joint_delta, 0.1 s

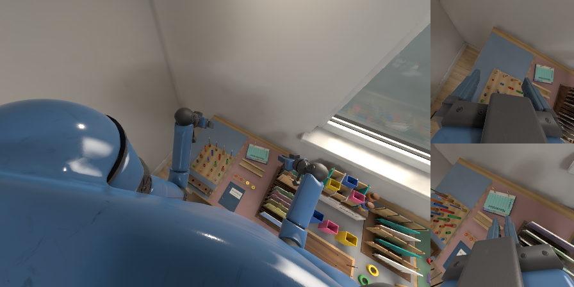R joints 6 2 105 29 -77 -38, 557 -157 978, 51 42 -75, 57 -82 -7, 14. L joints 16 2 129 9 -97 -3, 510 300 1084, 57 0 -82, 13 -99 9, 94. Torso joints 785. Base. Camera 92 29 1695, 47 22 -86, 43 -90 0

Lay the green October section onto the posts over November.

R520578479424332337500 L500500499500500500500 B500500500
